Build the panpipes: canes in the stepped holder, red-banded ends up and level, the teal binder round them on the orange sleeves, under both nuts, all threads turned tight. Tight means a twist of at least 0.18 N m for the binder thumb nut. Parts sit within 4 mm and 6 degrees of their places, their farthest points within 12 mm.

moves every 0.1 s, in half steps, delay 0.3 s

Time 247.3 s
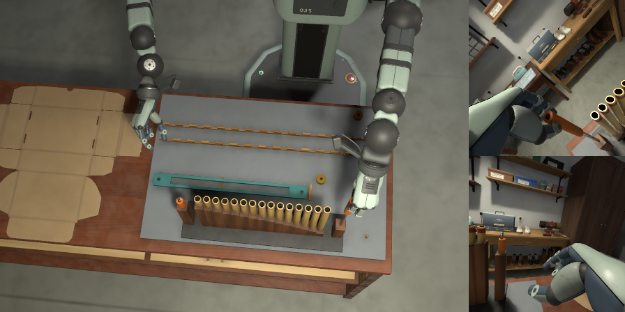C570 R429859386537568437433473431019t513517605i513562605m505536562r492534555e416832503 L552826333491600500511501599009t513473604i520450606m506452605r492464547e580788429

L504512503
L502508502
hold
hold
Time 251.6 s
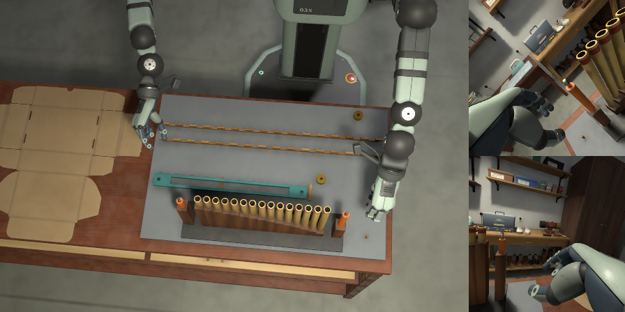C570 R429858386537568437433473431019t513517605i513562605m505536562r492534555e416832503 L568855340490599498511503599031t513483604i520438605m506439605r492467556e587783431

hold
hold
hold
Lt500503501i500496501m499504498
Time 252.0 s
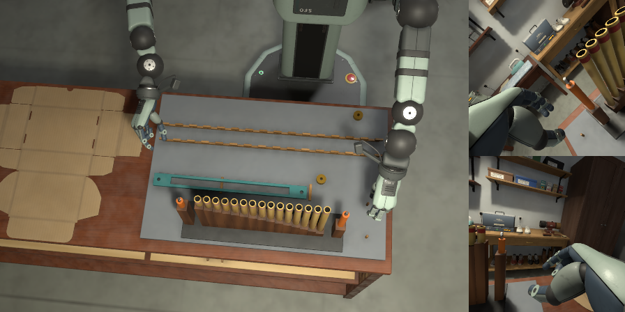C570 R429859386537568437433473431019t513517605i513562605m505536562r492534555e416832503 L568855340490599499511502599031t513483604i520438605m506439605r492467556e588783432

Lt500511502i498487502m499514489
Lt500521500i497480500m499524472
Lt500524498i496480498m500520465
Lt500518497i495485497m501510470
hold
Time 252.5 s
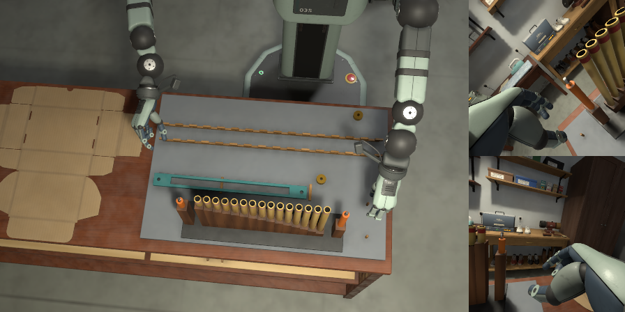C570 R429858386537568437433473431019t513517605i513562605m505536562r492534555e416832503 L568855340490599499511502599037t513489606i519430607m505448599r492467556e588783432

hold
Lm500500498
R502500500t500498500i500501500 L501502504t500494501i499501500m500500499
R501508496505496505500t500495500i500505500 L493512513502500502500t500490501i499504501
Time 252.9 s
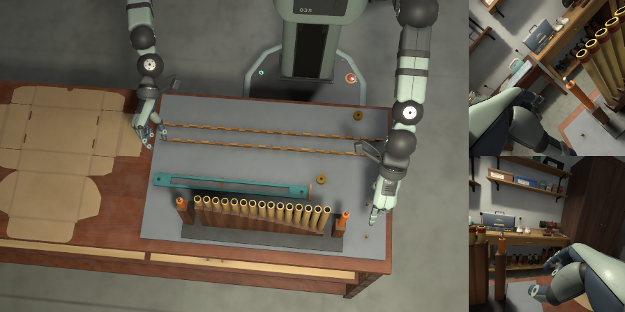C570 R429858386537568437433473431019t513517605i513562605m505536562r492534555e416832503 L568855340490599499511502599059t513510603i514411604m505463564r492467556e588783432

R500520492512490513500t500491500i500508500 L482526527503498505500t500488501i499507501
R499534484518484520500t500490500i500509500 L469544542505498507500t500493500i500510501
R499546477523480527500 L454558556506498509500t500494500i500511500
R498554473528476532500 L439566557506500511500t500495500i500505500
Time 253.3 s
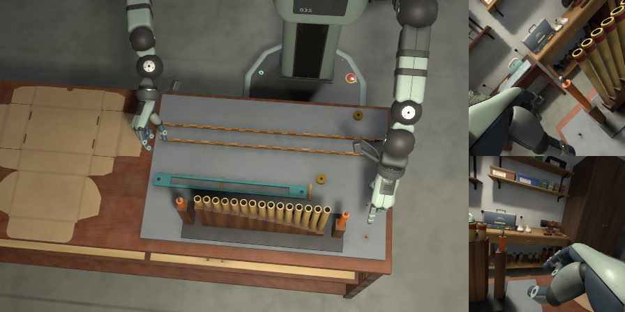C570 R429860385537571440435473429023t513515605i513565605m505536562r492534555e416832502 L567857342489599500510501599052t513503604i513414605m505463563r492467556e587783432

R498558473530474533500 L426570552505500513500i500505500
R498558473532474533500 L419572544503500513500t500494500i500504500m500500499r500500499
R497558475531474535500 L414572537501502513500t500499500i500502500r500499500
R499556477529474535500 L413572535499502514500e453546480
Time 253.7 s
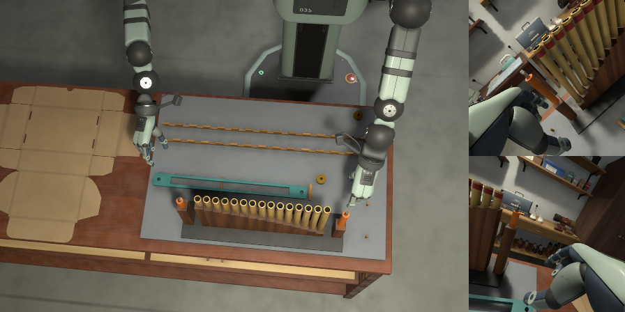C570 R427872380528587460453476415035t513506605i513572605m505536562r492534555e416830492 L554870353481598504510498600038t513495604i512425605m505463563r492467556e584782433

R500556480530474533500 L416570531497502516500t500502500e462550478
R501554486527476528500 L433568527497500514500e481554472
R502554490522482523500 L455564519498498510500r500501500e496554469
R503546496512490513500 L479552512e508548471
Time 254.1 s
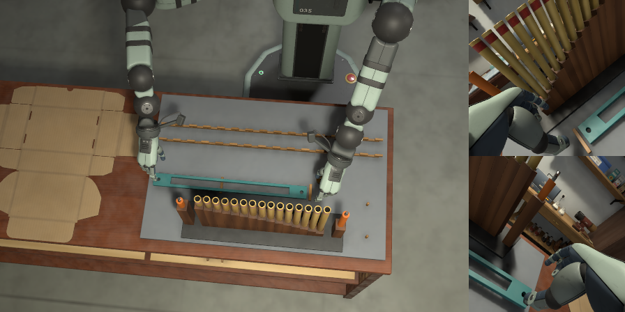C570 R426885375510599487477489403036t513506605i513572605m505536562r492534555e419828476 L535887361472596505511498599035t513493604i512427605m505463562r492466556e575790430

R502534500 L495538505
R501518504 L502520502
R502502502
hold
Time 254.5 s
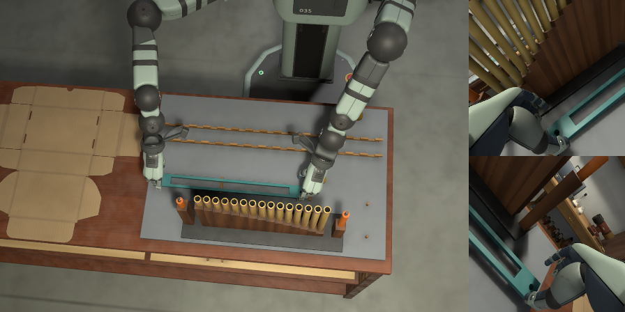C570 R425897373497600501489500401036t513506605i513572605m505536562r492534555e424827464 L526900364467594503510500599036t513494604i512427605m505463562r492466556e574800424

hold
R502514502 L502514500498500502500
R500530502498500502500 L502530500
R500534502 L500534500
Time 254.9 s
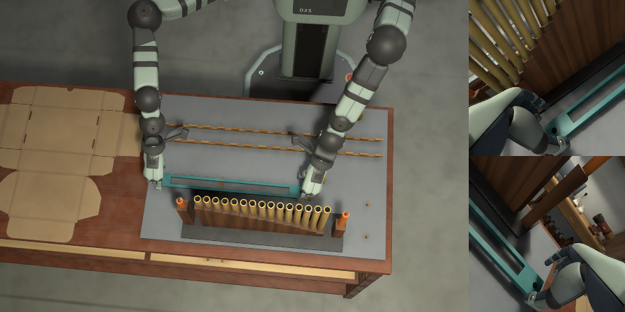C570 R425898374497600500489500401036t513506605i513572605m505536562r492534555e424829464 L526901364467594503510500599036t513494604i512427605m505463562r492467556e574802423

R502528502 L500528500
R502516502 L504516503
hold
hold
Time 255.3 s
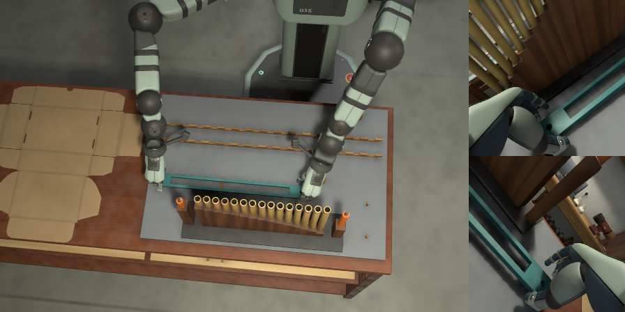C570 R425905374497600500489499401036t513506605i513572605m505536562r492534555e424831463 L525907363466594502510501599036t513494604i512427605m505463562r492467556e573807421

Rt500501500i500498500 Lt499498500i500502500
Rt500505500i500494500 Lt499494500i500505500
Li500505500
Ri500495500 Li500505500
Rt500503500i500495500 Li500505500
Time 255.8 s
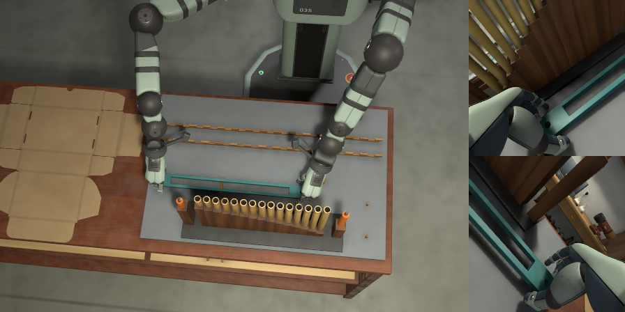C570 R425906374497600499489499401035t513506605i513572605m505536562r492534555e424831463 L526908363466594502510501599036t514494604i512427605m505463562r492467556e573808421

Rt500503500i500495500 Li500505500
Rt500504500i500495500 Lt499495500i500505500
Rt500504500i500495500 Li500505500
Rt500505500i500496500 Lt499494500i500505500
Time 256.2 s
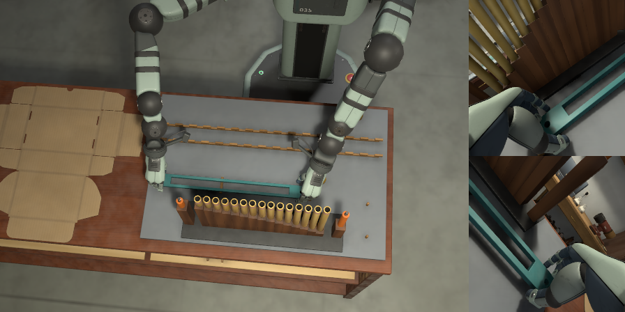C570 R425906374497600499489499401027t513511605i513565605m505536562r492534555e424831463 L526908364466594503511501599031t514493604i513434605m505463562r492467556e573808421

Rt500503500i500497500 Li500505500
Rt500507499i501493499m500500498r500500498 Lt499499500i500505500
Rt501511498i502489498m500500497 Li500505500m500500501
Rr500500497 Li500505500
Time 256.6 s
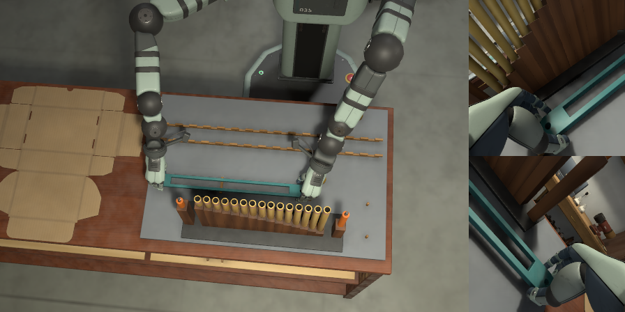C570 R425906374497600499489499401023t513513605i512561605m506536562r492534555e424831463 L526908364466594503511501599028t514493604i513439605m505464562r492467556e573808421

Rt501513498i501487497m500500497 Li500506500
Rm500500497r500500498 Li500506500
Rr500500498 Lt500494500i501504499m500500499
Rm500500497r500500498 Lt500489499i501508497m500500498r500499498
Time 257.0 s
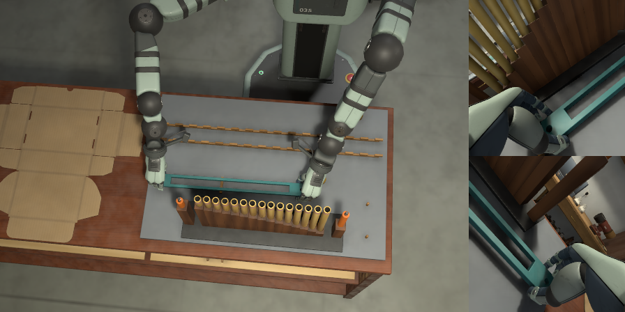C570 R425906374497600499489499401021t513515605i513561606m506536560r492534553e424831463 L526908363466594502510501599027t513494604i513444606m505464563r492467556e573808421

R502498502 Lt500485499i502511496m500500497r500500497
R502496502m500500497r500500498 L502500502
R502478502 L502482502t500485499i502512497m500500497r500500498
R502462502 L502466502r500500498
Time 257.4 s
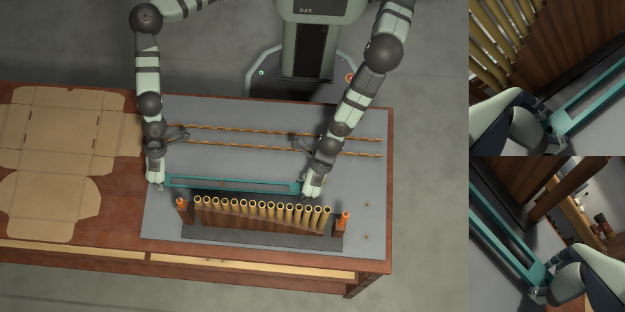C570 R425906374497600499489499401021t513515605i512560605m506536556r492534551e424831463 L526908363466594502510501599025t514493604i513446605m505463561r492466555e573808421

R502470502m500501499r500501498 L504470503t500490499i501509497m500500497r500500498
R504488503 Lt500493500i501507498r500500498
Lm500500497r500499498
R502498500 L502498500
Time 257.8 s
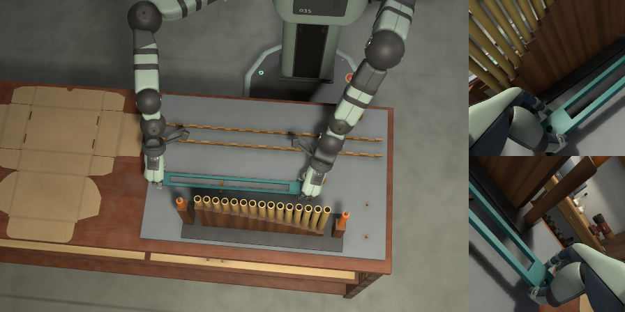C570 R425901374497600499489499401021t513515605i512560605m506536554r492534549e424830464 L526904363466594502510501599024t513491604i513446606m506463558r492466552e573805422

R504494501m500501499r500501499 L504494501m500500499
R512470501e501500496 L513470499
R523444497e504488491 L524442495
R539422492500500498500 L541414490500500498500
